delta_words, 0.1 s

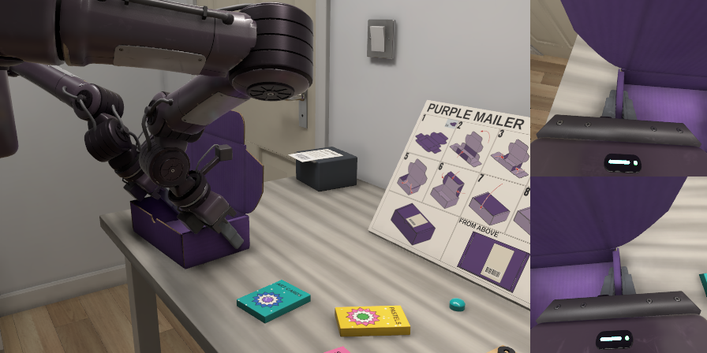R -67 401 919, 48 80 36, 59 1 -81, 10. L -196 397 1086, 50 78 37, 59 0 -81, 9. Base. Camera 1269, -1 30 96, 100 2 0

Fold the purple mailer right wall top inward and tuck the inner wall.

R right 1 down 16 near 1 tipaway 2 ccw 1 tipright 3 open 16 L right 1 away 2 tipaway 1 tipright 1 open 17 B500500500
